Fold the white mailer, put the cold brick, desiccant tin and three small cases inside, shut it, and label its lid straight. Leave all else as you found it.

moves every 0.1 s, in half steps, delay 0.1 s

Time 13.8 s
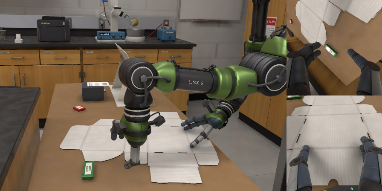C516 R547607495419559498495495600126t500425646i512574647m488572647e634547583 L489587422473580554536560429070t500544646i512457647m488457647e580534432

R441482496498514501500m500503499
R435500495498516501500m500509497
R447512495500514500500
R469518497500508500500m500506498
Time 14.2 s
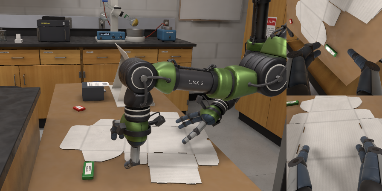C516 R539604494419559503501496600126t500424645i512574647m488568649e633548578 L489587422473580554536560429070t500544646i512457647m488457647e580534432

R487522501 L499502510
R498522501 L489504525
R501520502 L479508541
L469512556500502500500
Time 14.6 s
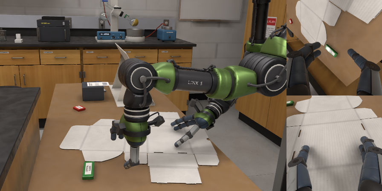C516 R535607494419558506504496600126t500424645i512574647m488574647e631549574 L489588424473580554536560429070t500544646i512457647m488457647e580534432

R507514505 L463516564
R517512509496496497500m500499500 L458518569
R530512513496492497500t500501501 L461518570
R541512516496488497500 L461516570
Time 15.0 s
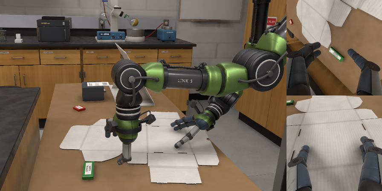C516 R535608493418558506503494600126t500424645i512574647m488575646e631549574 L483590433474580554536560428070t500544646i512457647m488457647e576532435

R546512518496486497500 L466514567500502500500
R549512518496486497500m500498501 L470510558
R546512518496486497500m500497501 L478508542
R541512516496488497500
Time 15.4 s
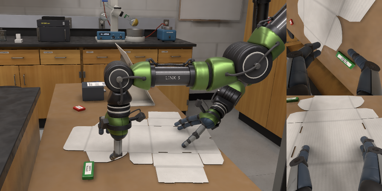C516 R541608495418558500496495600126t500425646i512574647m488576646e634548579 L477593444474580554535560428070t500544646i512457647m488457647e570528439

R532510512496492497500m500496502
hold
R515510506m500495502
hold
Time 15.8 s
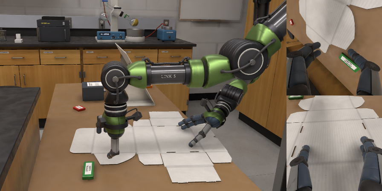C516 R545608496418557495490495599126t500425646i512574647m488576646e637546583 L475594447474580554535560428070t500544646i512457647m488457647e568526440

Rm500494502
hold
Rm500493503
hold
Rm500492503 L502500499
L501500497
hold
